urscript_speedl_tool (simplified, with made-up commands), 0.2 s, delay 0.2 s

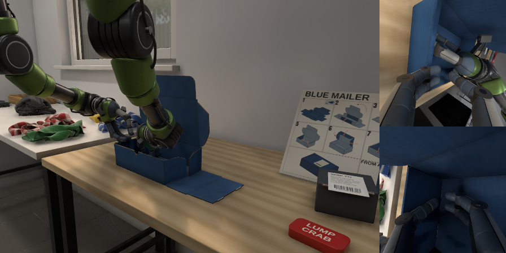R -157 303 946, -19 70 69, 72 57 -39, 11, tips 0 -15 145, 12 14 147, -12 11 145. L -214 225 902, 63 67 -39, 56 -75 -36, 14, tips 0 19 146, 12 -12 145, -12 -12 145. Base. Camera 330, 0 21 98, 100 -1 0

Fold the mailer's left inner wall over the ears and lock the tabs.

right: speedl(in_tool([0.000, 0.000, 0.000, 0.00, 0.00, 0.00]), a=5)
right: rq_move(153)
right: set_thumb([0.000, 0.000, 0.000])
right: set_index([0.000, 0.000, 0.000])
right: set_middle([0.000, 0.000, 0.000])
left: speedl(in_tool([0.000, 0.000, 0.000, 0.00, 0.00, 0.00]), a=5)
left: rq_move(153)
left: set_thumb([0.000, 0.000, 0.000])
left: set_index([0.000, -0.012, 0.001])
left: set_middle([0.000, -0.008, 0.001])
set_base([0.000, 0.000, 0.00])
